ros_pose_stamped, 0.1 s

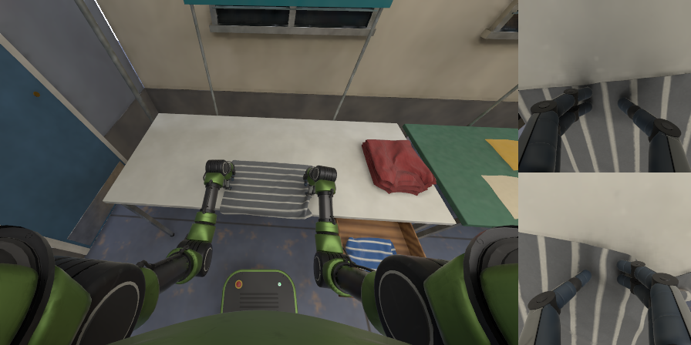R 569 -261 797, -2 0 -100, -99 -13 2, 36, tips 0 -28 145, 12 25 147, -12 25 147. L 603 159 797, -2 1 -100, 95 -31 -2, 35, tips 0 27 145, 12 -26 147, -12 -25 147. Base. Head 0 55. Camera 104 0 1613, 57 0 -82, 0 -100 0
right_pose: {position: {x: 0.5687, y: -0.2614, z: 0.7972}, orientation: {x: 0.751, y: -0.661, z: -0.007, w: 0.009}}
right_gripper: {position: 0.0357}
right_thumb: {thumb_x: 0.0000, thumb_y: -0.0278, thumb_z: 0.1453}
right_index: {index_x: 0.0115, index_y: 0.0253, index_z: 0.1465}
right_middle: {middle_x: -0.0115, middle_y: 0.0248, middle_z: 0.1466}
left_pose: {position: {x: 0.6028, y: 0.1586, z: 0.7975}, orientation: {x: -0.808, y: -0.589, z: 0.006, w: 0.008}}
left_gripper: {position: 0.0353}
left_thumb: {thumb_x: 0.0000, thumb_y: 0.0272, thumb_z: 0.1451}
left_index: {index_x: 0.0115, index_y: -0.0256, index_z: 0.1467}
left_middle: {middle_x: -0.0115, middle_y: -0.0248, middle_z: 0.1465}
base: {forward: 0.0000, left: 0.0000, turn_left: 0.000}
head: {pan: 0.000, tilt: 0.960}

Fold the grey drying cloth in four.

right_pose: {position: {x: 0.5663, y: -0.2617, z: 0.7925}, orientation: {x: 0.750, y: -0.661, z: -0.013, w: 0.015}}
right_gripper: {position: 0.0168}
right_thumb: {thumb_x: 0.0000, thumb_y: -0.0228, thumb_z: 0.1453}
right_index: {index_x: 0.0115, index_y: 0.0203, index_z: 0.1465}
right_middle: {middle_x: -0.0115, middle_y: 0.0198, middle_z: 0.1466}
left_pose: {position: {x: 0.5999, y: 0.1592, z: 0.7922}, orientation: {x: -0.808, y: -0.589, z: 0.012, w: 0.015}}
left_gripper: {position: 0.0263}
left_thumb: {thumb_x: 0.0000, thumb_y: 0.0228, thumb_z: 0.1453}
left_index: {index_x: 0.0115, index_y: -0.0206, index_z: 0.1467}
left_middle: {middle_x: -0.0115, middle_y: -0.0198, middle_z: 0.1465}
base: {forward: 0.0001, left: 0.0000, turn_left: 0.000}
head: {pan: -0.001, tilt: 0.957}
